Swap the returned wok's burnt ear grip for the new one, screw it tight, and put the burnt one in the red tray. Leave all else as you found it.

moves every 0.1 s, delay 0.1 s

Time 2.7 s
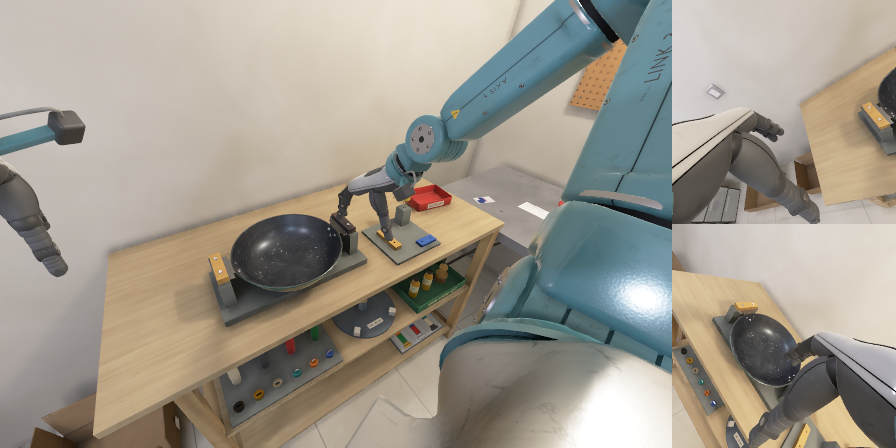C537 R514583361500600500423500563096t515488623i521606624m504606625e569484312 L411554311500600500577500437096t515512623i521394624m504394625e406528230 E450537

hold
B500498499
B502493498
B504485496
B505478493
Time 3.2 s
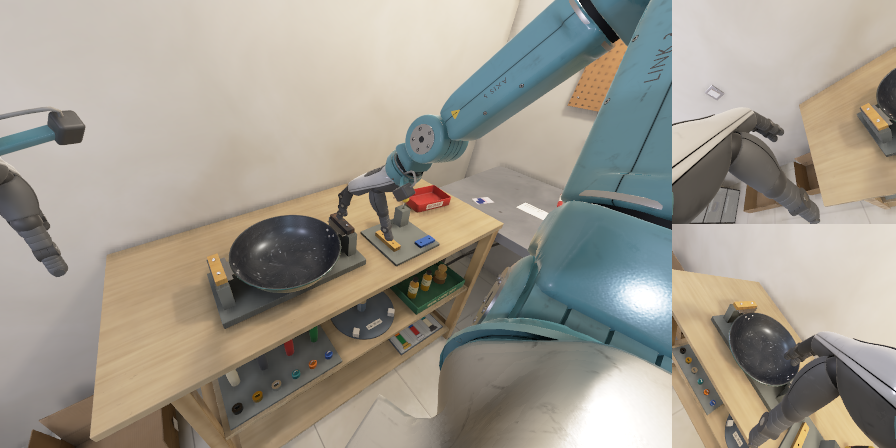C537 R514583362500600500423500563096t515488623i521606624m504606625e569484312 L411554311500600500577500437096t515512623i521394624m504394625e406528229 E450537

B506471490
B508464489
B509458487
B510453485
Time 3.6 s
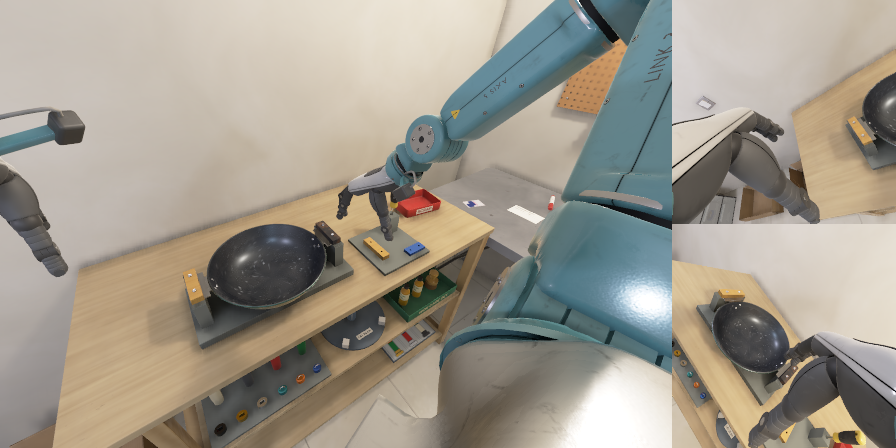C537 R514583361500600500423500563096t515488623i521606624m504606625e568484311 L411554311500600500577500437096t515512623i521394624m504394625e405528227 E450537

B511448483
B513443482
B513439481
B514436480
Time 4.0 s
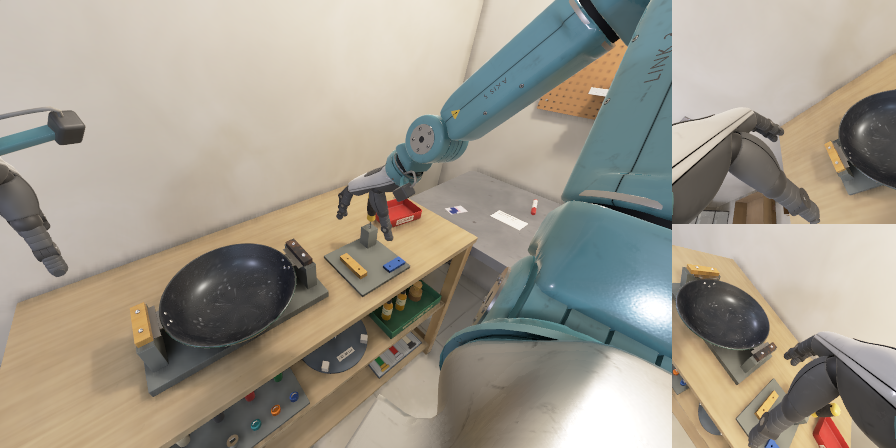C537 R514583361500600500423500563096t515488623i521606624m504606625e567484309 L411554311500600500577500437096t515512623i521394624m504394625e405528226 E450537

B514434479
B514432478
B514431478
B515432478
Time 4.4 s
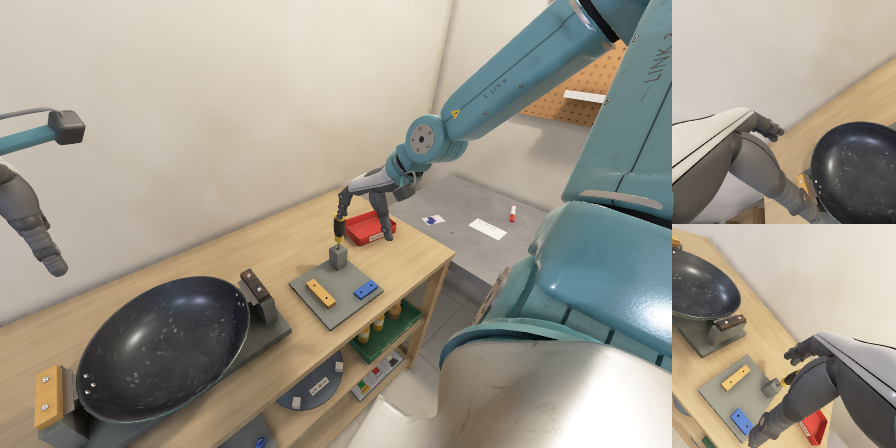C537 R514583361500600500423500563096t515488623i521606624m504606625e567484309 L411554311500600500577500437096t515512623i521394624m504394625e404528225 E450537

B515432479
B514433479
B513436480
B513439480
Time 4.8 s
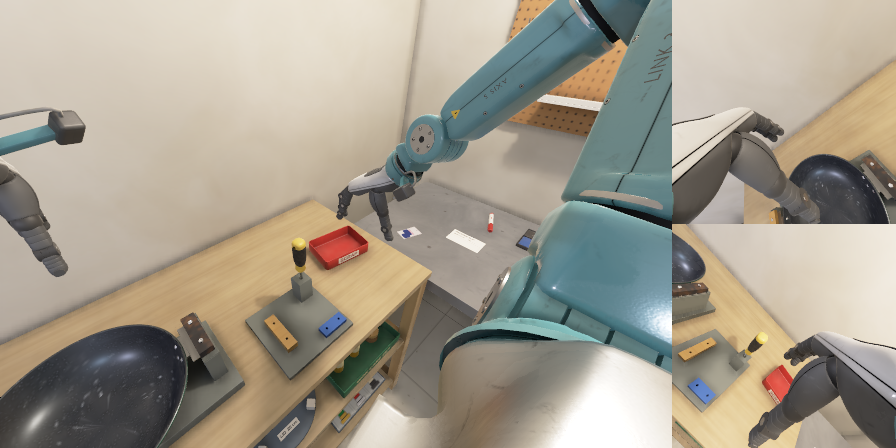C537 R514583361500600500423500563096t515488623i521606624m504606625e567484309 L411554311500600500577500437096t515512623i521394624m504394625e404528225 E450537

B513442482
B512447483
B510452485
B509457486
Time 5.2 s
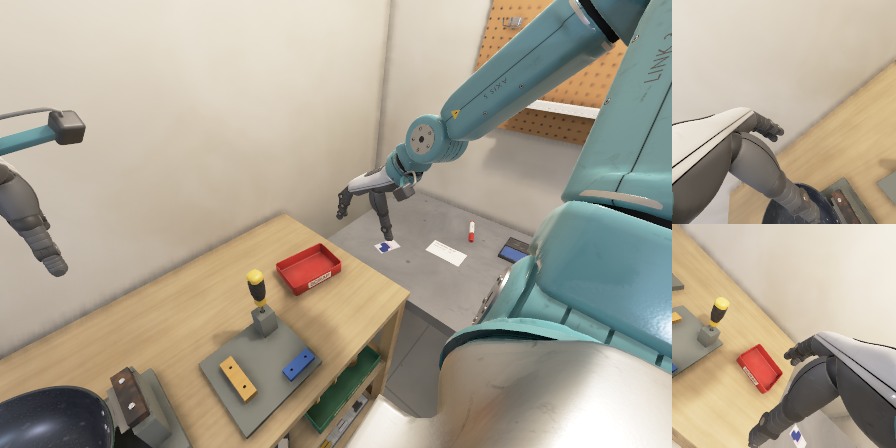C537 R514583361500600500423500563096t515488623i521606624m504606625e569484311 L411554311500600500577500437096t515512623i521394624m504394625e406528229 E450537

B508463488
B507470490
B506477493
B504484495
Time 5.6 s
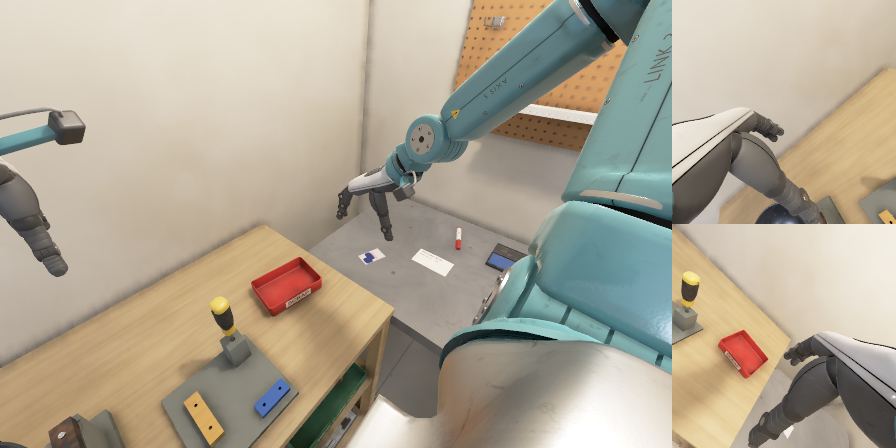C537 R514583361500600500423500563096t515488623i521606624m504606625e568484310 L411554311500600500577500437096t515512623i521394624m504394625e405528228 E450537

B502491497
hold
hold
hold
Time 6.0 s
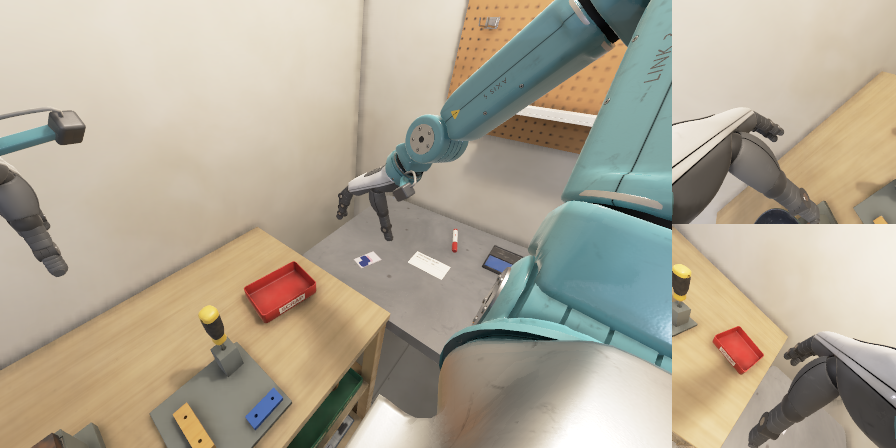C537 R514583361500600500423500563096t515488623i521606624m504606625e569484312 L411554311500600500577500437096t515512623i521394624m504394625e406528230 E450537

hold
hold
hold
hold
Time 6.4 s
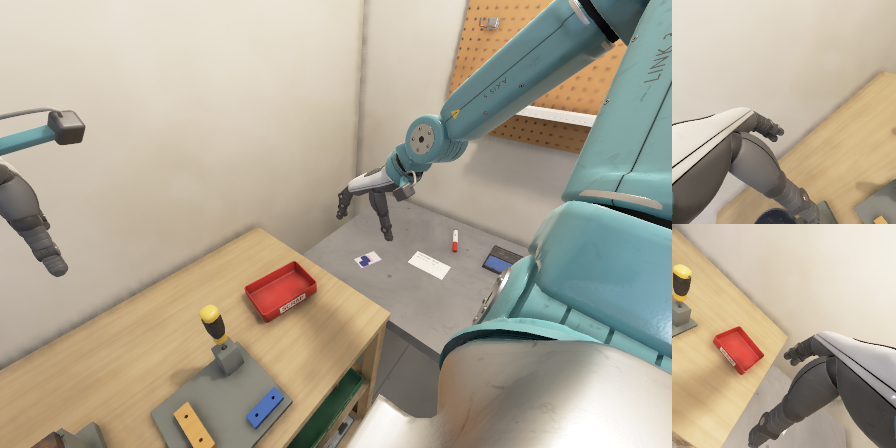C537 R514583361500600500423500563096t515488623i521606624m504606625e569484312 L411554311500600500577500437096t515512623i521394624m504394625e406528229 E450537

hold
E513503
E540508
E574514
E604519
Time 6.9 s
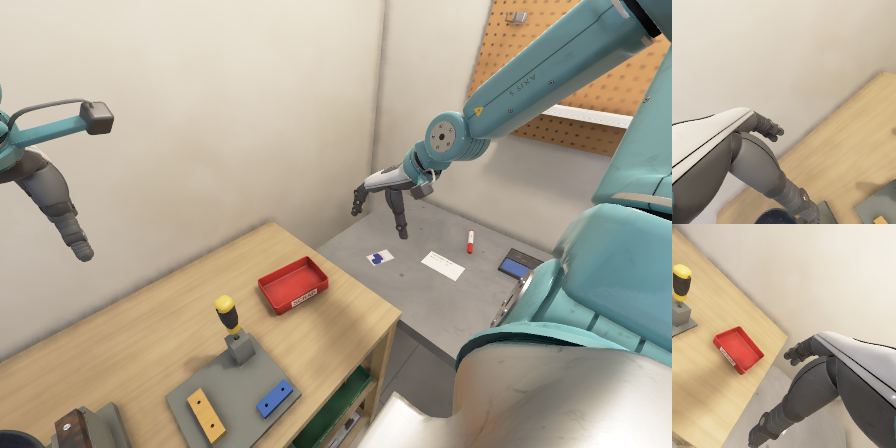C538 R526583360500600500429500570096t515488623i521606624m504606625e577484305 L419554319500600500571500430096t515512623i521394624m504394625e407528239 E455538

E622523
E624523
E610521
E581515
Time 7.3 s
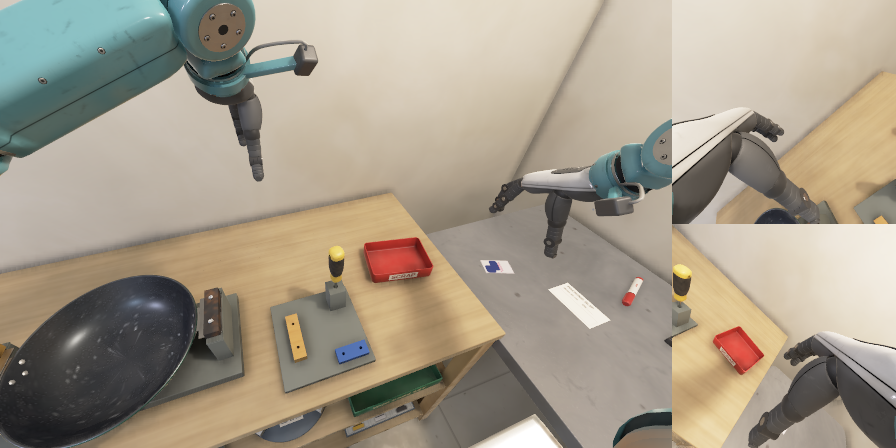C544 R588581331500600500472500596096t515488623i521606624m504606625e605482259 L475551348500600500528500404096t515512623i521394624m504394625e424526284 E485543

hold
hold
hold
hold
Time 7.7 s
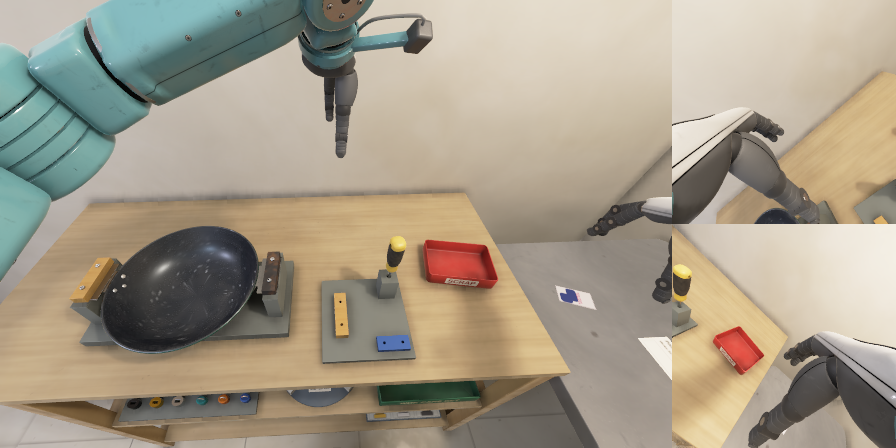C546 R608580311500600500493500600096t515488623i521606624m504606625e609481237 L501551352500600500507500400096t515512623i521394624m504394625e438525300 E497546

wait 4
R499500501
R498499503502499500500
R497498505504498501500
R496498507505498501500
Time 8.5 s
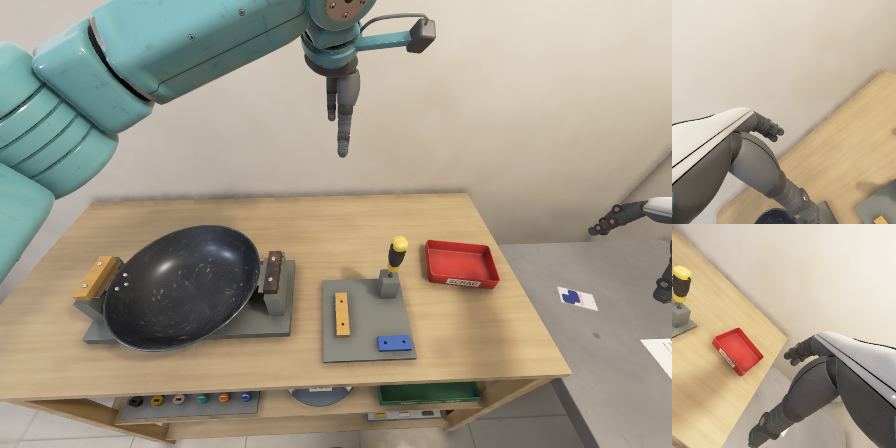C546 R607580312500600502493498600096t515488623i521606624m504606625e609481237 L501551352500600500506500400096t515512623i521394624m504394625e438525300 E497546

R496497510507497501500
R495496512508497500500
R495495513509497500500e511511495
R495495514510498500500e514514494
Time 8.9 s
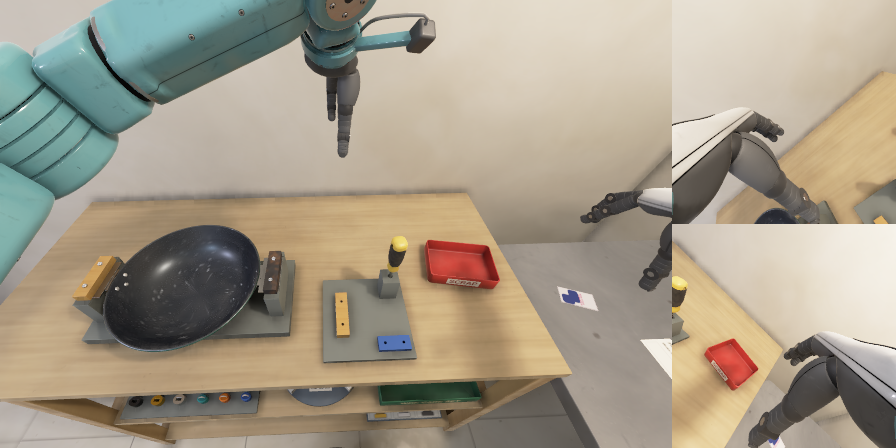C546 R605578316499599512489488599096t515488623i521606624m504606625e613484235 L501551352500600500506500400096t515512623i521394624m504394625e438525300 E497546

R496494515511498499500e515516493
R498495515510498497500e515517494
R498496514509499496500e516519495
R499497513508500496500e516521495
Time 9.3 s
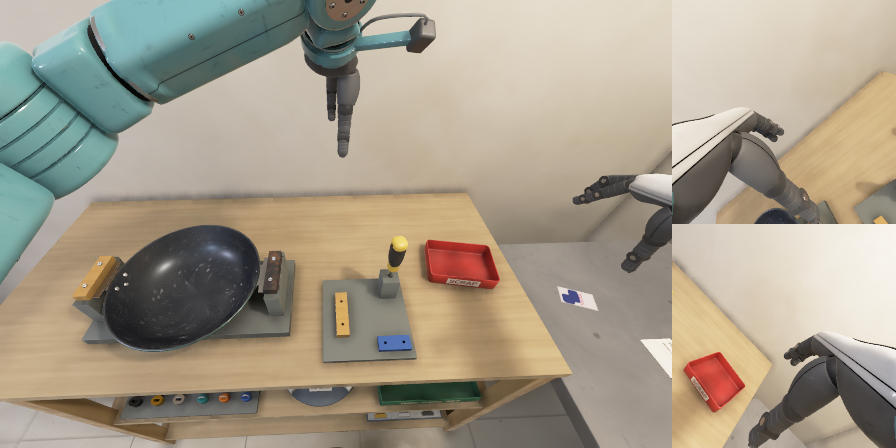C546 R604576323500596526486474596096t515488623i521606624m504606625e619490233 L501551352500600500506500400096t515512623i521394624m504394625e438525300 E497546

R501498513507501495500e517524496
R503498515506503495500e518528498
R505498517505506496500e520534500
R507499520502509498500e521541504
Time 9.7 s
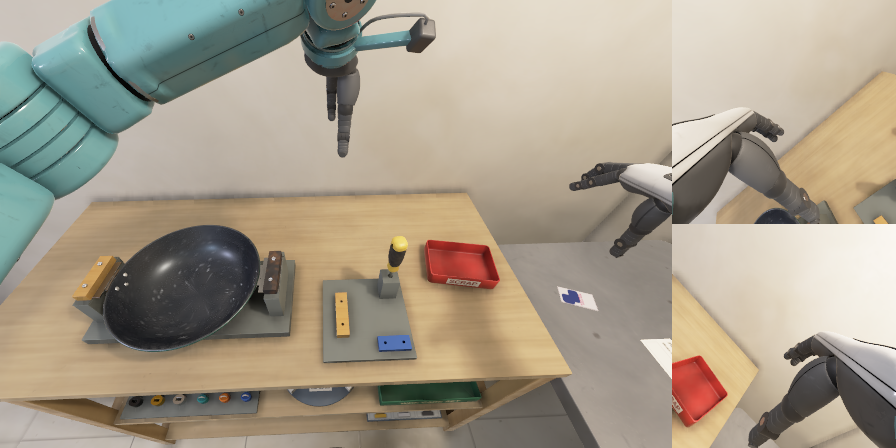C546 R605575330507593535487466593096t515488623i521606624m504606625e626500231 L501551352500600500506500400096t515512623i521394624m504394625e438525300 E497546

R506501521498510501500e520548510
R500504518493509504500e518552514
R490508512488505507500e513554520
R478510506484498510500e508551523
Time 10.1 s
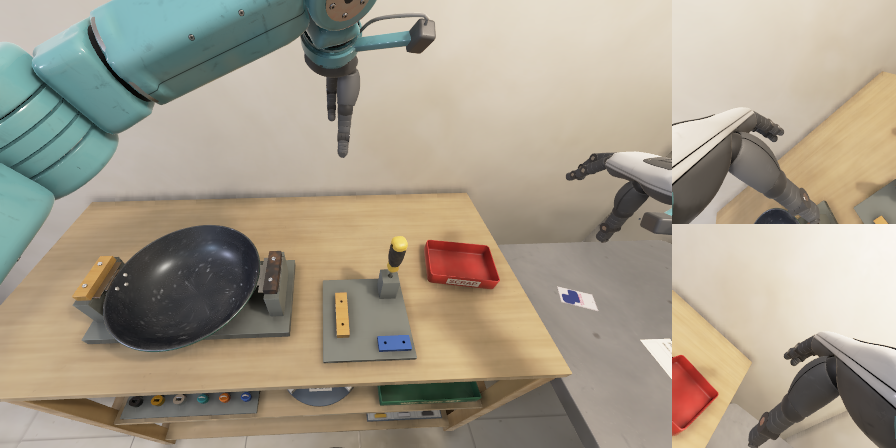C546 R606576337508595529501471596096t515488623i521606624m504606625e634519235 L501551352500600500506500400096t515512623i521394624m504394625e438525300 E497546

R466509499482490511500e503549526
R457505494482482511500e499546528
R457501491484475508500e495539529
R465500491489471504500e493532525
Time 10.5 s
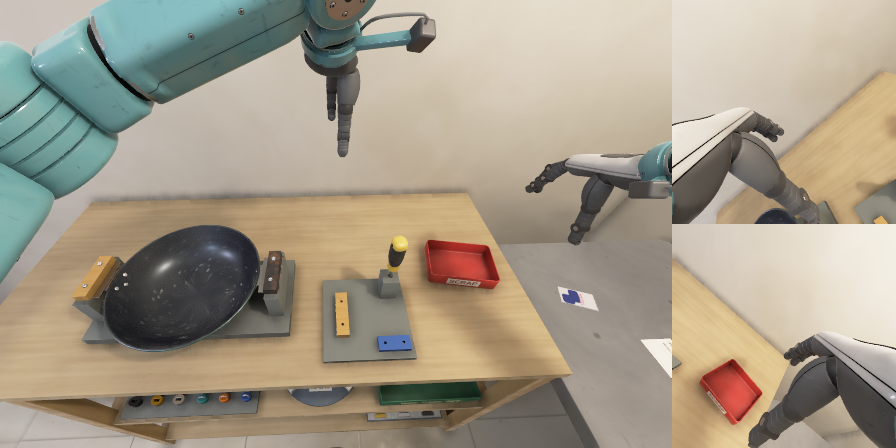C546 R590579335491600504486495599096t515488623i521606624m504606625e635540246 L501550352500600500506500400096t515512623i521394624m504394625e438525300 E497546

R477500494495471500500
R487502497499473498500
R492502499502475497500
R494503501503477496500
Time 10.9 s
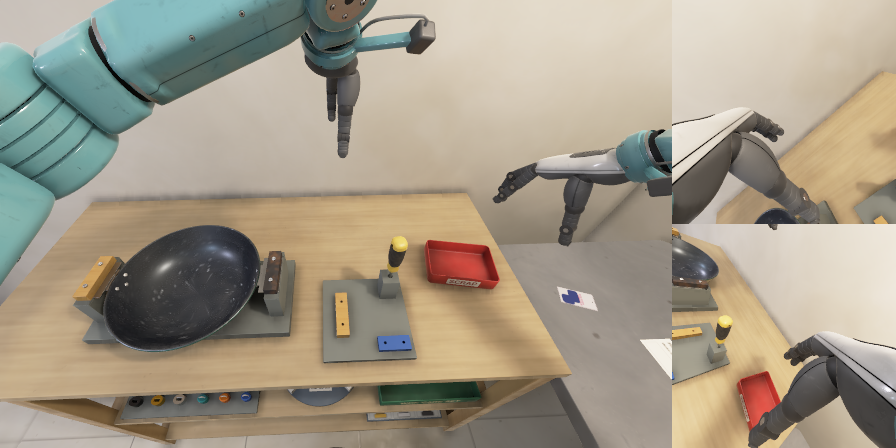C546 R582579333492599493452502587096t515488623i521606624m504606625e632551255 L501551352500600500506500400096t515512623i521394624m504394625e438525300 E497546

R496503502504480496500
R497502502504483497500
R498502501503486498500
R498501501502489498500
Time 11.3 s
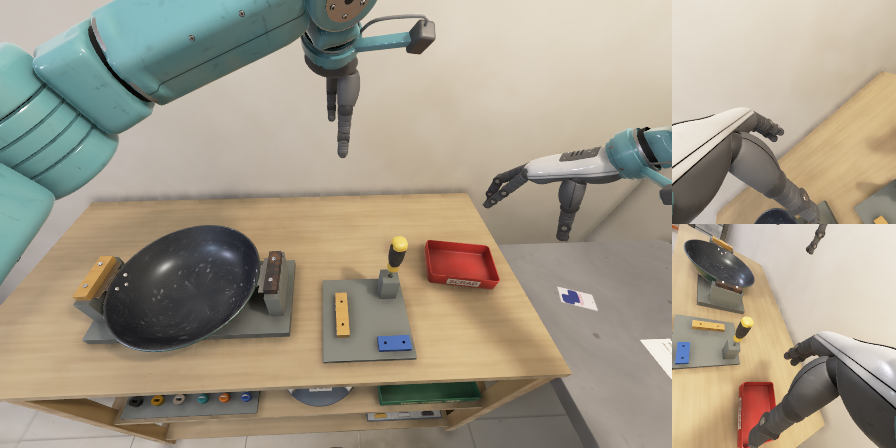C546 R580580333498600497426501567096t515488623i521606624m504606625e630554259 L501551352500600500506500400096t515512623i521394624m504394625e438525300 E497546

R498501502502491499500
R499501502502494499500
hold
hold
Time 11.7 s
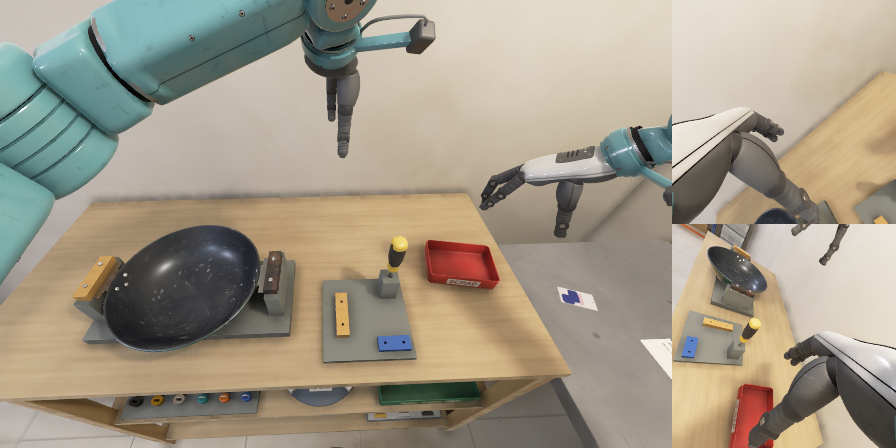C546 R579581334500600500419500559096t515488623i521606624m504606625e629556262 L501551352500600500506500400096t515512623i521394624m504394625e438525300 E497546

hold
hold
Li501500500m501500500
Li502500500
Li502500500m502500500
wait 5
Ri499500500m500493500
Ri497500500m500467494
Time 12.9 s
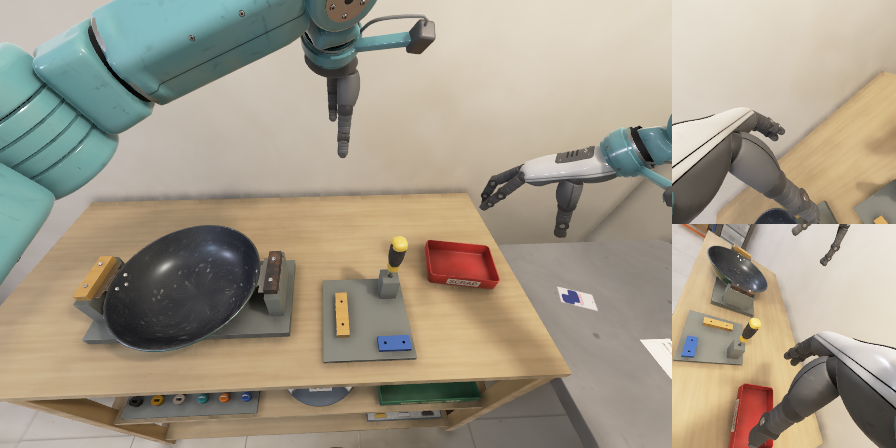C546 R579581334500600500419500559096t515488623i521606624m504606625e629556262 L501551352500600500506500400096t515512623i523394624m506394625e438525300 E497546

Ri495500500m501445473
Ri495500500m502450457
Rm502473461
hold
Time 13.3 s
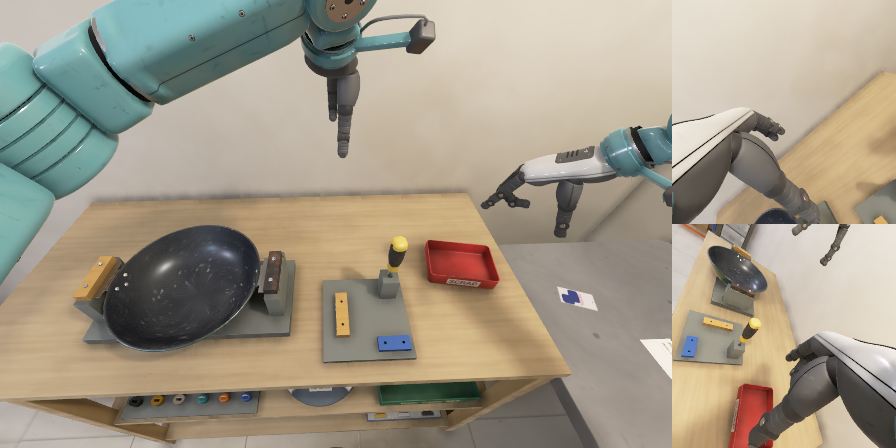C546 R579581334500600500419500559073t515488623i516605624m505548591e629556262 L501551352500600500506500400096t515512623i523394624m506394625e438525300 E497546

Rm500498492
Rm500499494
hold
Rt500504501i500490502 L503503498500507500500t500496501i501507501m500504500
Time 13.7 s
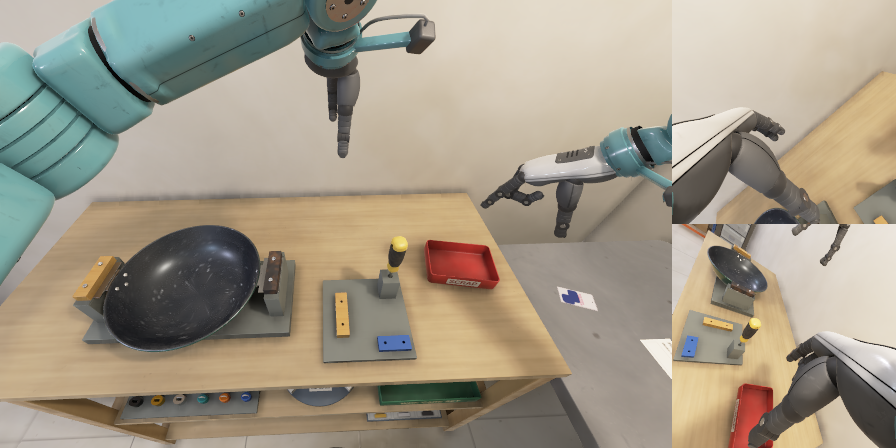C546 R579581334500600500419500559072t515488623i515605624m506544577e629556262 L501551352500600500506500400096t515512623i523394624m506394625e438525300 E497546

R500499499t500510501i500485501 L512509495500526500500t500491501i501513501m500510500
R499499499500500501500t500511501i500484497 L519515491500543500500t500488501i500514501m500512500
Rt500511500i500488491 L522518489500551500500t500487500i500512500m500512500
R500500500t500511495i501489483 L524519488500553500500t500488500i500504500m500512500
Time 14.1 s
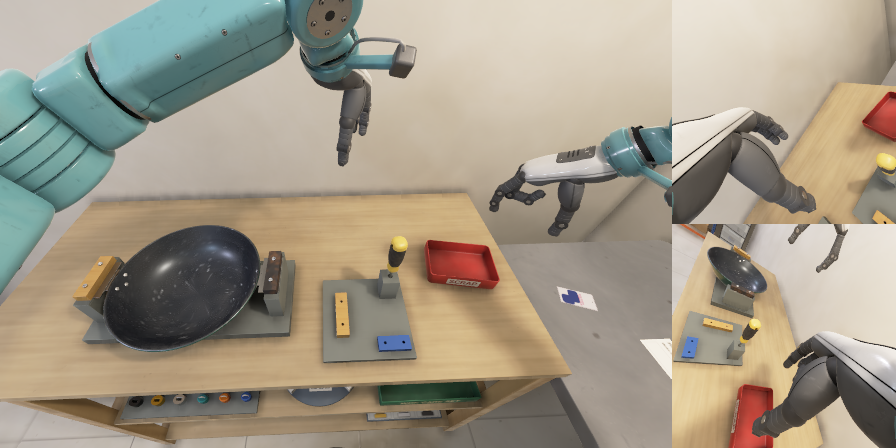C546 R579580334500600500419500559055t515497624i515590624m506544574e629556261 L506554350500600500473500404084t515503624i524407626m506403625e434529300 E497546

Rt500512488i501490487 L526520488500554499500t500495500i500504500m500505500
Rt500512483i501490492 L527523488500554499500t500495500i500503500m500505500
Rt500509487i501490498 L530530487500552500500t500494500i500502500m500502500
Rt501511493i501490500 L531535486500545500500t500499500m500501500e534515500
